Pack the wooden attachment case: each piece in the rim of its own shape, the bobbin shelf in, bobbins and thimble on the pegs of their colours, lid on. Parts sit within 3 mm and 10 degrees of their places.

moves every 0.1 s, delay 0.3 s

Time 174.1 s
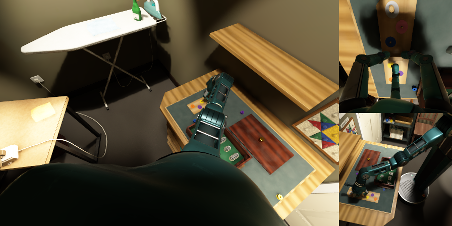C558 R563676391502600506500506400031t500476652i520512652m480512653e534610311

R500509500
R500505500
R500503500
hold
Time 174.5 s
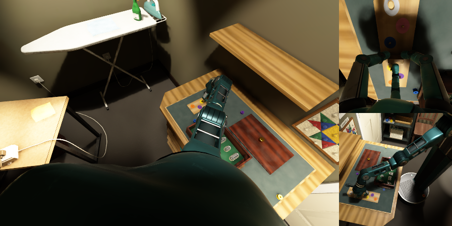C558 R563680391501600506500506400031t500476652i520512652m480512653e535608312

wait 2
Rt500504500i496498500m505497500
hold
Rt500504500i496498500m505497500
Rt500504500i496498500m501500499
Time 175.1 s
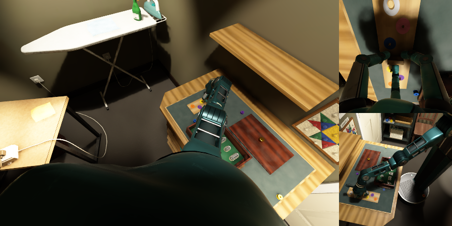C558 R563681391501600506500506400031t500476652i520512652m480512653e535607312

Rt500504500i496497500
Rt500499500i495497500
Ri495497500
Ri495497499
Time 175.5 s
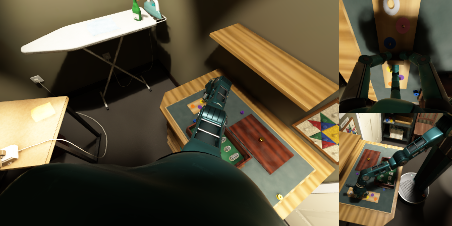C558 R563681391501600506500506400022t500481652i517510653m483510653e535607312

Ri494497499m501500500
Ri497498499
Rt500508497i489494494m510494495
Rt500515493i481489487m519489489
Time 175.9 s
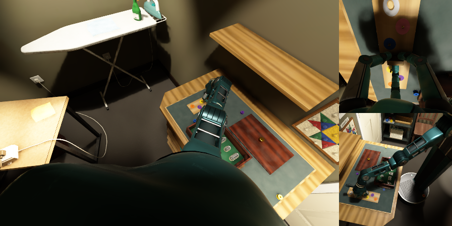C558 R563681391501600506500506400020t500480652i513507653m482510653e535607312

Rt500518491i476486482m525486484
Ri479488484m524486485
R500498500t500509495
R500497499
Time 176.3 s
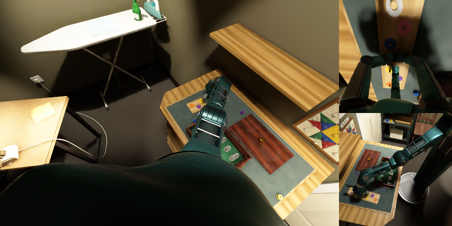C558 R563682391501600506500506400010t500488649i507504651m482510652e535607312

R500496499i482489486
R500495500
R500494501
R499495500
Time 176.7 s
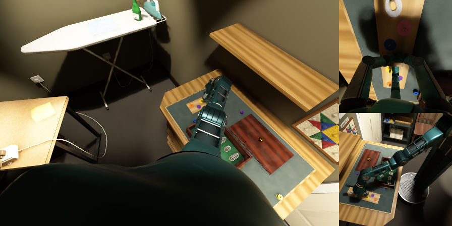C558 R563681391501600506500506400008t500491648i506503650m482510652e535608312

R499496500
hold
hold
hold
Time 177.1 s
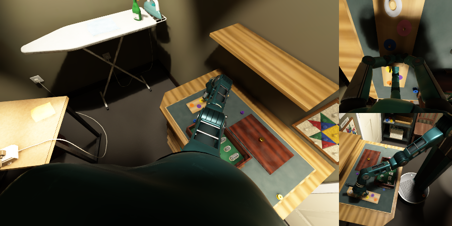C558 R562679391501600506500506400008t500491648i506503650m482511652e534609311

R501495499500498500500
R501488497500495499500
R501472493500487499500
R501455489500479498500
R502441485502472497500
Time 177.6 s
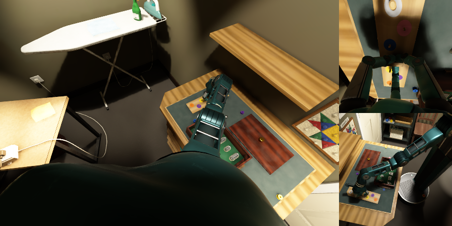C558 R562678391501600506501506400008t500491648i506503650m482511652e534610310

R502437482503467496500
R502446481505465494500
R502461481507465491500
R502479481510466486500
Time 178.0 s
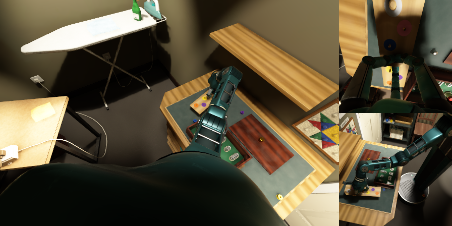C558 R563660386503600508529507405008t500491648i506503650m482511652e536613307

R501492481514466482500
R501499479518467477500
R500501479520469473500
R500502480518471470500
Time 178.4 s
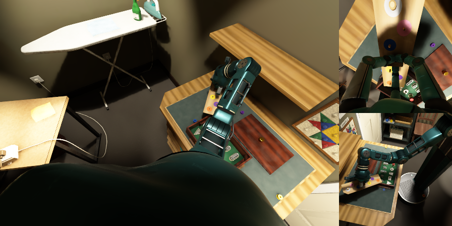C558 R564643379511597523573508433008t500491648i506503650m482511652e539616303

R501502481514473467500
R502501482510476466500
R501502482506478465500
R501501482501481466500
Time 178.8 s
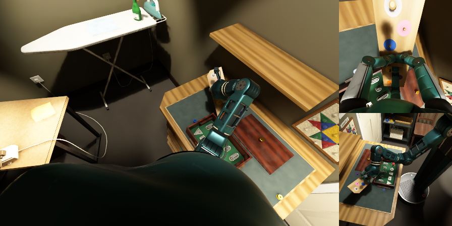C558 R565642371527578557595486473008t500492648i506503650m482511652e533630288

R501501481497483466500
R501500482493484467500
R501500483490485468500
R502500483488486470500
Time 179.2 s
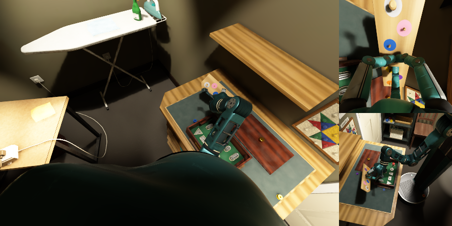C558 R566643363539554575581442500008t500492647i506503650m482511652e526638276

R501501483486486471500
R501500483484487471500
R502499483483487471500
R502499482482487472500
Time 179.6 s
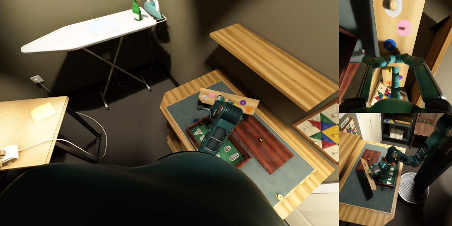C558 R567642355544544579542413525008t500492647i506503650m482511652e520641270

R502500483481487473500
R502500483479487475500
R502499483477486477500
R502499483475485479500
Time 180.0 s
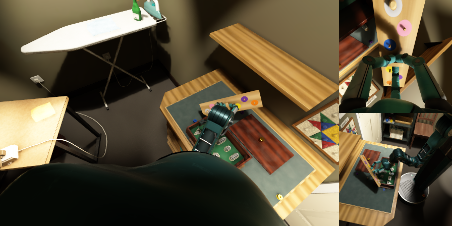C558 R568642348546544577496414551008t500492647i506503650m482511652e515643267

R502499483473484481500
R502499483471482483500
R502498484471481486500
R502499484470479489500
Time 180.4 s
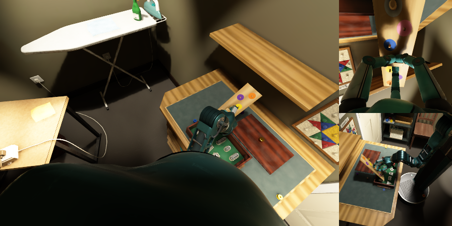C558 R569642340546552571457443570008t500492647i506503650m482511652e513644265

R503499484469477491500
R503498484470475494500
R503499483470473497500
R503500484472472500500
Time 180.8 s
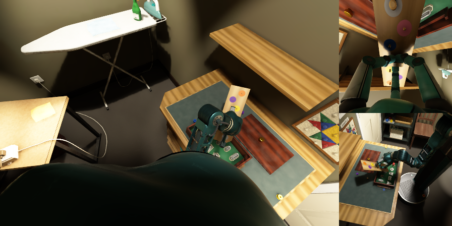C558 R569642333541571557428487568008t500492647i506503650m482511652e513643267

R503503484474472503500
R503515486475473508500
R504529489476477512500
R503541493483485510500
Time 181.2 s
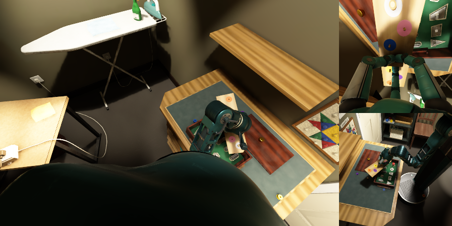C558 R570643325527590535407514534008t500492647i506503650m482511652e517641271

R501546496491493507500
R499535498496497504500
R499519499
R500508500
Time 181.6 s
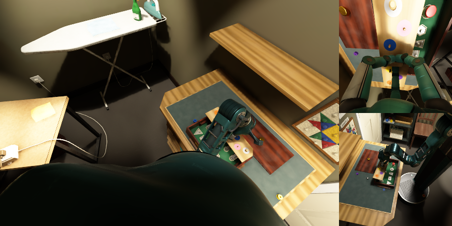C558 R571654319506599508400506497008t500492647i506503650m482511652e522640272

R500503500
hold
hold
hold
